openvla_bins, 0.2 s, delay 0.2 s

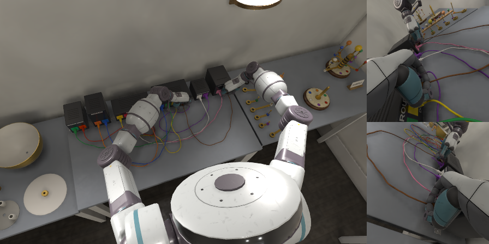R 296 -185 1522, -13 39 91, -96 17 -21, 0, tips 24 48 132, 28 69 135, 9 54 87. L -2 -98 1452, 7 41 91, -90 42 -12, 0, tips 25 -48 133, 28 -67 136, 9 -54 84. Base. Camera 1269, 7 -47 -88

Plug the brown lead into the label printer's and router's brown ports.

126 126 129 129 124 126 0 128 128 128 128 128 128 128 128 128 126 127 128 129 120 136 0 128 127 128 128 129 127 128 127 127 128 128 128
